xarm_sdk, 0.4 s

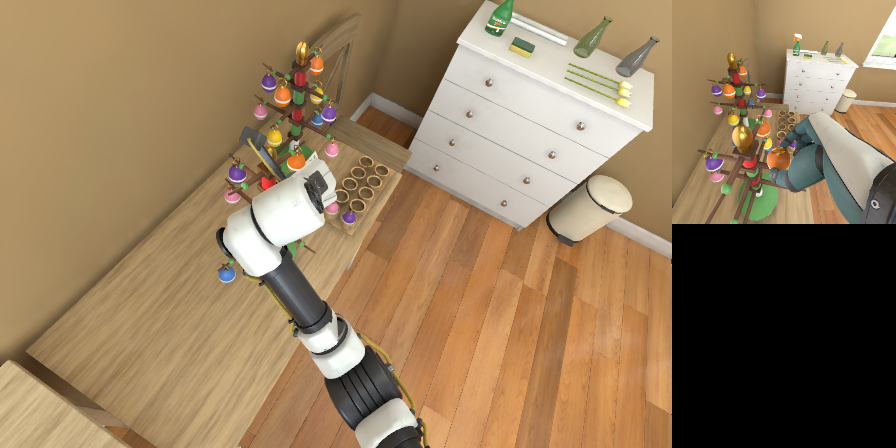R 538 -589 374, 49 -17 -86, -28 -96 3, 20, tips 16 21 125, 15 69 126, 7 43 69, -10 42 61, -21 40 55. Base. Camera 343 -235 904, 14 -52 -84, -86 -49 16
arm.set_servo_cartesian([537.9, -588.7, 374.2, 177.9, -30.9, -15.3])
arm.set_gripper_position(178)
arm.move_thumb(15.6, 21.0, 124.9)
arm.move_index(15.3, 68.9, 125.8)
arm.move_middle(6.6, 43.3, 68.7)
arm.move_ring(-9.6, 41.6, 60.7)
arm.move_little(-21.3, 40.2, 54.8)
base.move(0.0, 0.0, 0.0)

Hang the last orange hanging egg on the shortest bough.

arm.set_servo_cartesian([579.9, -500.6, 343.9, 179.2, -30.2, -33.3])
arm.set_gripper_position(45)
arm.move_thumb(15.2, 27.0, 123.4)
arm.move_index(15.9, 63.0, 124.7)
arm.move_middle(6.5, 43.3, 69.1)
arm.move_ring(-9.6, 41.8, 60.5)
arm.move_little(-21.0, 40.2, 54.8)
base.move(-0.1, 0.0, 0.0)
